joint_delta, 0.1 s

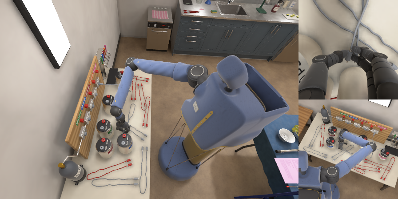R joints 69 48 -98 105 -70 -19 -16, 640 -276 48, -1 1 -100, -94 33 1, 9, tips 0 -12 174, 15 19 175, -15 19 178. Torso joints 817. Base. Camera 657 349 1460, -21 -53 -82, -95 29 6

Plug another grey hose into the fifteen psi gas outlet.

R492498499484512495485491t500521489i500487495m500479491 B500500500
